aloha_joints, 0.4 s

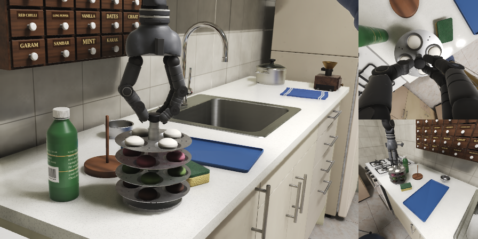R joints -41 141 53 124 -67 29 -34, 620 -213 1104, -1 0 -100, -92 -39 0, 17, tips 0 -20 176, 15 20 177, -15 20 178. Torso joints 642. Camera 501 608 1307, 7 -96 -25, -100 -9 4
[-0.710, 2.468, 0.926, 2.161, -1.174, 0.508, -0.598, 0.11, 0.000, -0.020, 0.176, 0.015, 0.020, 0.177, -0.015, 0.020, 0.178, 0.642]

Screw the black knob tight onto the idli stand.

[-0.745, 2.447, 0.963, 2.161, -1.207, 0.494, 0.174, 0.01, 0.000, 0.009, 0.161, 0.015, -0.002, 0.168, -0.015, -0.004, 0.168, 0.641]
